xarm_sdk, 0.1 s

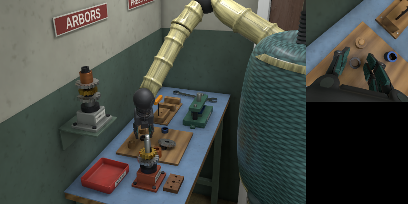R 662 79 47, 35 -24 -91, -59 -81 -1, 50. Camera -290 872 774, 67 -61 -42, -68 -73 -3
arm.set_servo_cartesian([662.2, 78.6, 47.3, -179.1, -25.1, -36.6])
arm.set_gripper_position(380)

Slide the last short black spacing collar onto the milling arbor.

arm.set_servo_cartesian([664.2, 76.7, 42.2, -179.0, -25.1, -36.6])
